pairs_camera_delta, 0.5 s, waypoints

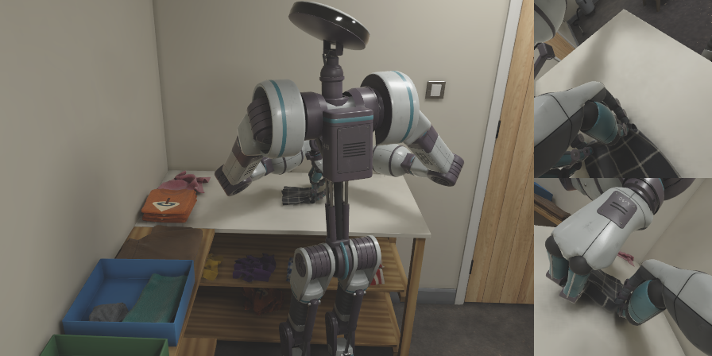R 233 30 2344, -37 83 43, -92 -38 -5, 0, tips 20 49 152, 33 63 154, 7 64 154. L 221 75 2240, -37 83 41, -92 -38 -5, 0, tips 22 -55 150, 31 -71 155, 6 -65 153. Base. Camera 1815, 0 -91 -41

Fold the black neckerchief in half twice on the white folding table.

R: position x=+8 y=+6 z=+1 rotation rx=-0.1 ry=-0.6 rz=+0.2 grip=+3 thumb thumb_x=+2 thumb_y=-8 thumb_z=-1 index index_x=-2 index_y=+12 index_z=+0 middle middle_x=-1 middle_y=+11 middle_z=-1 | L: position x=+11 y=+6 z=+2 rotation rx=+0.1 ry=+0.0 rz=+0.0 grip=+6 thumb thumb_x=+0 thumb_y=+14 thumb_z=+1 index index_x=-1 index_y=-6 index_z=-1 middle middle_x=+0 middle_y=-14 middle_z=+1 | base forward=+0 left=+0 turn_left=+0.0
